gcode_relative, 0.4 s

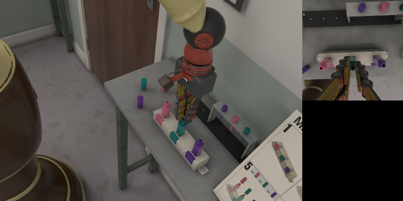R 486 -421 118, 3 -1 -100, -6 -100 1, 10. Base. Camera 92 -730 729, 43 50 -76, 81 -59 7

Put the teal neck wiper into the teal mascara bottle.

G91 G1 X0.1 Y-0.2 Z-2.5 A0.0 B0.0 C0.0 S25.4
